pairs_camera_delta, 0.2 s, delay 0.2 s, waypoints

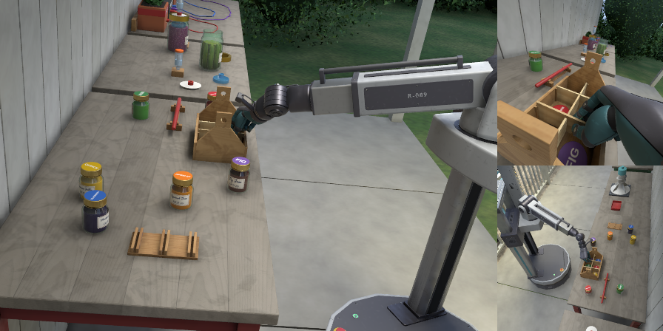R -59 -92 1642, -57 73 37, -8 -50 86, 0, tips 14 40 122, 23 55 121, 6 54 123, -8 29 64, -17 31 57. Base. Camera 1523, 12 -88 -45

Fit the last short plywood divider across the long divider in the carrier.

position x=+0 y=+3 z=+2 grip=+1 thumb thumb_x=+0 thumb_y=-1 thumb_z=+0 index index_x=+0 index_y=+1 index_z=+0 middle middle_x=+0 middle_y=+1 middle_z=+0 ring ring_x=+0 ring_y=+0 ring_z=-1 little little_x=+1 little_y=+0 little_z=+1 | base forward=-1 left=+0 turn_left=+0.0
